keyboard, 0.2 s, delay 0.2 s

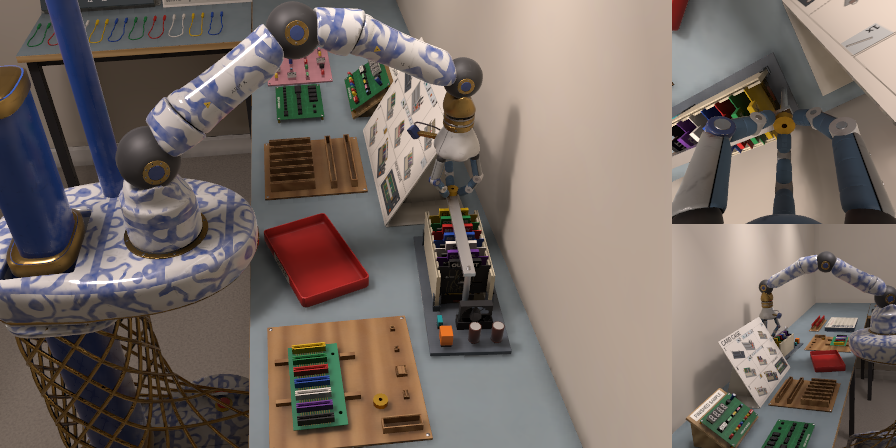R 215 859 1176, 0 100 0, 82 0 58, 23, tips 0 -20 145, 18 10 146, -16 9 145. Base. Camera 1003, -2 63 78, 100 3 0

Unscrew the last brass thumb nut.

> e11 x16 thumb 0 6 -2 index -7 -5 -3 middle 6 -3 -3
